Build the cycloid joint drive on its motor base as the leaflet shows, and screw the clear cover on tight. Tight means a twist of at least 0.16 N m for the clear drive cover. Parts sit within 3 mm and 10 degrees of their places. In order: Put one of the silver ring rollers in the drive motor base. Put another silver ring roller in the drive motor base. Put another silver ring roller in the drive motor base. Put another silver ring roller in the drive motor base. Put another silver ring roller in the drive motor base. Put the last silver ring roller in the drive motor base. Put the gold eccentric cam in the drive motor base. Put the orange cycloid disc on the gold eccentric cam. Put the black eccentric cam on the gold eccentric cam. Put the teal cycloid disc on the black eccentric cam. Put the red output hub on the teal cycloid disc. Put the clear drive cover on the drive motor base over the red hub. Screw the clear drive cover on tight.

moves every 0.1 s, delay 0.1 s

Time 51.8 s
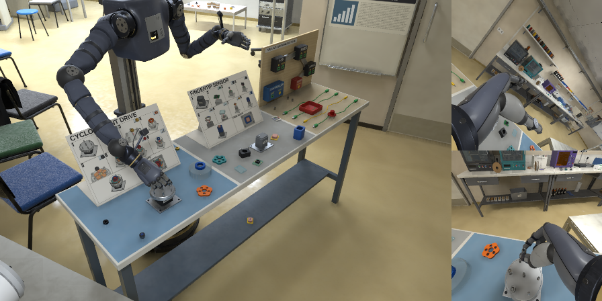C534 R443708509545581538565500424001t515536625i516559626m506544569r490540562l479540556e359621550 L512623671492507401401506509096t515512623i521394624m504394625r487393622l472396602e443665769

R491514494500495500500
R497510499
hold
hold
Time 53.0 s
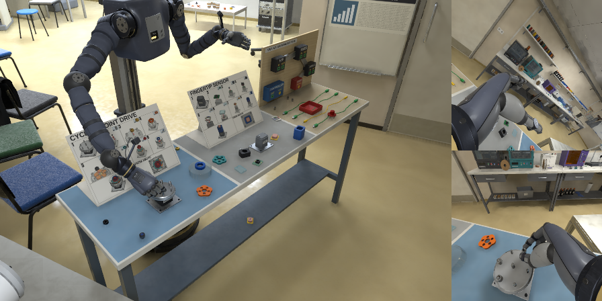C534 R439714506542581541570500428001t515536625i516559626m506544569r490540562l479540556e363628552 L512623671492507401401506509096t515512623i521394624m504394625r487393622l472396602e443665769

R500505500
R500504500
R500505500
R501505500
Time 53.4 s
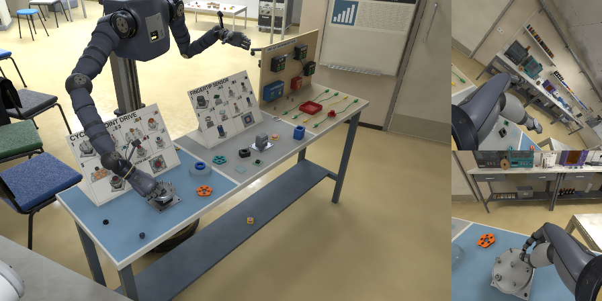C534 R439717506542581541570500428001t515536625i516559626m506544569r490540562l479540556e364630552 L512623671492507401401506509096t515512623i521394624m504394625r487393622l472396602e443665769

R501505500
R500505499
R500505500
R500505500
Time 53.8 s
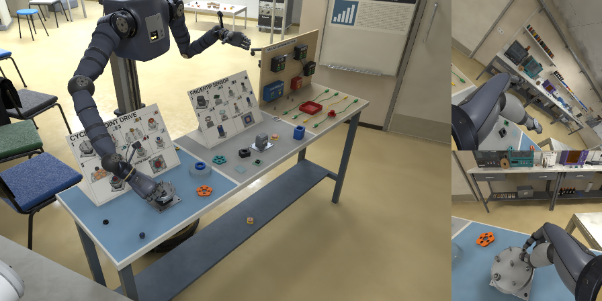C534 R439719507542581541570500428001t516535625i516559626m506544569r490540562l479540556e365632553 L512623671492507401401506509096t515512623i521394624m504394625r487393622l472396602e443665769

R500505499
hold
Rt501505498i500498499r500501499
hold
hold
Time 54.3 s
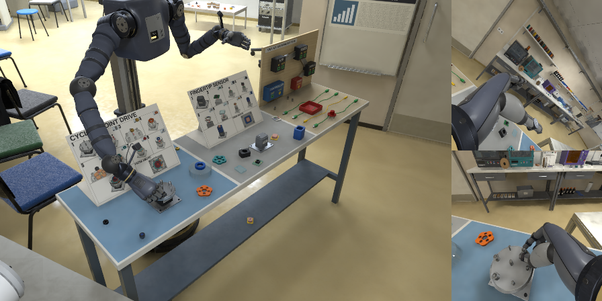C534 R439720506542581541570500428001t516535624i516558625m506544569r490541562l479540556e366633553 L512623671492507401401506509096t515512623i521394624m504394625r487393622l472396602e443665769

Rt500504499i500498500
Rt500501500i500499500
Rt500499500i500501500
Rt500498500i500502500
Rt500497500i500504500
Rt500496500i500505500
Rt499496500i499504500m500500502r500500502l500500501
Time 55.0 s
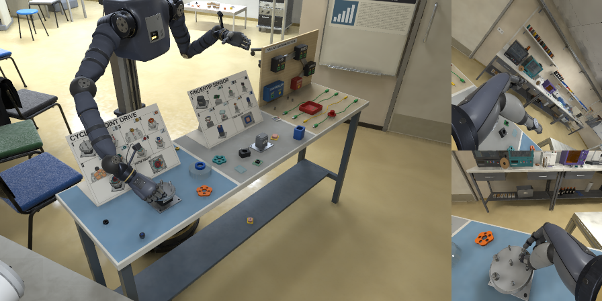C534 R439720506542581541570500428005t516532625i516561625m506544569r490541562l479540556e366633553 L512623671492507401401506509096t515512623i521394624m504394625r487393622l472396602e443665769

Rr500499503l500500502
Rm500499503
Rm500500502r500500502
R500499501m500500502r500500502l500499501
R500494501m500501502
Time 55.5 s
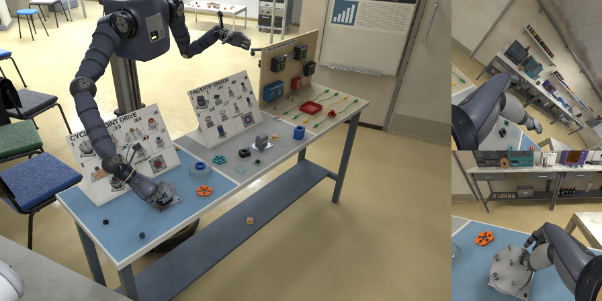C534 R439720506542581541570500428010t515529625i515564625m507543572r490540565l478540558e366633553 L512623671492507401401506509096t515512623i521394624m504394625r487393622l472396602e443665769

R500487500t500496500i500504500
R500481500i500505500l501500501e488487497
R500478500
R499485500t500498500
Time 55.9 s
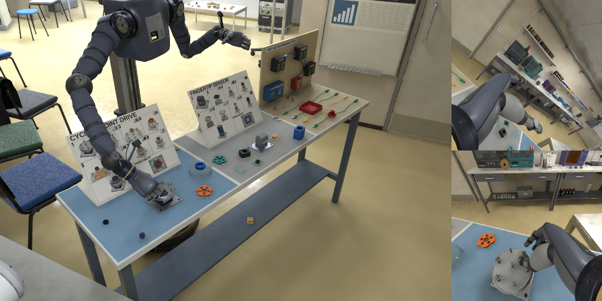C534 R439715506542581541570500428014t515526625i515567625m507544574r490540566l478539559e363629552 L512623671492507401401506509096t515512623i521394624m504394625r487393622l472396602e443665769

hold
hold
hold
B500500502
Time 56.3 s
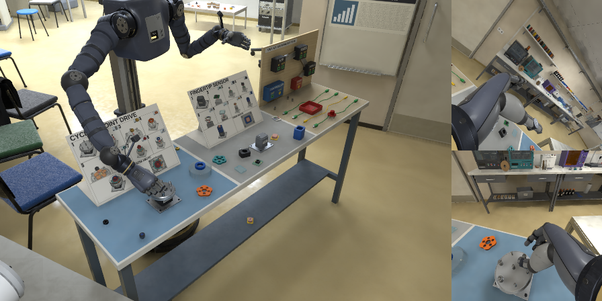C534 R439712506542581541570500428017t515524625i515569625m507544574r490540566l479539560e361626551 L512623671492507401401506509096t515512623i521394624m504394625r487393622l472396602e443665769

B501500507
B502500516
B504500525
R502500501 B505500533
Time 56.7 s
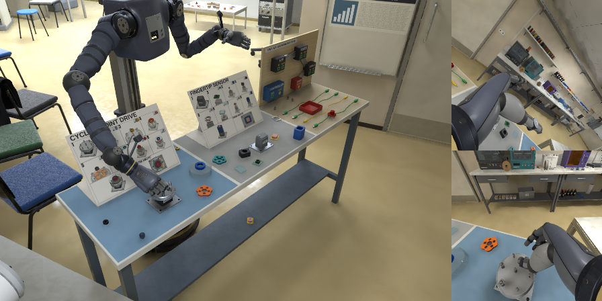C534 R443712507541581542571500430017t515524625i515569625m507544574r490540566l479539560e364626551 L513623674494507400400506506096t515512623i521394624m504394625r487393622l472396602e442665770

L502501501 B506500540
R502500501 B506500547
B507500554
L499499502 B509501560
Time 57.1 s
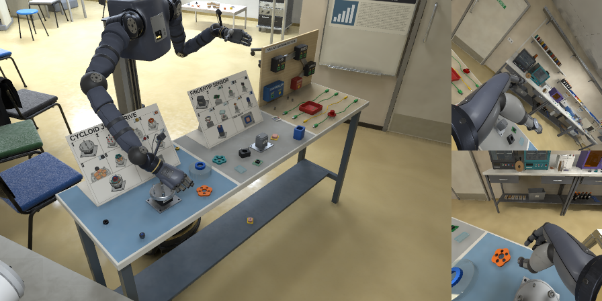C534 R467712514536581546579500439017t515524625i515569625m507544574r490540566l479539560e382626548 L516623688506507400400506495096t515512623i521394624m504394625r487393622l472396602e433665775

B510501565
R502500500 B510501570
B510501574
B511501577
